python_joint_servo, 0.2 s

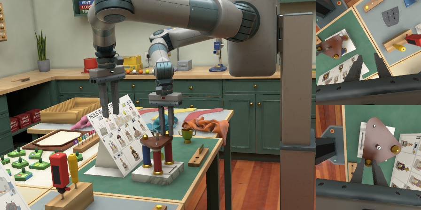R joints 80 4 -110 114 -108 76 -151, 390 72 171, 0 0 -100, 100 -8 0, 24. L joints 111 52 -124 119 93 -69 -140, 522 302 310, 0 0 -100, 38 92 0, 39. Torso joints 874. Base. Camera -126 1547 642, 34 -91 -22, -94 -34 -6
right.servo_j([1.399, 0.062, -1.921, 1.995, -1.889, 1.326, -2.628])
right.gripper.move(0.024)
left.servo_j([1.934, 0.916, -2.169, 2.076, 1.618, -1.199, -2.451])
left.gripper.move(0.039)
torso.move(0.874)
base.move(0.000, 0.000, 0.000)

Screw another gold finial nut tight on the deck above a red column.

right.servo_j([1.337, 0.082, -1.857, 1.994, -1.914, 1.403, -2.063])
right.gripper.move(0.000)
left.servo_j([1.934, 0.916, -2.169, 2.077, 1.618, -1.199, -2.450])
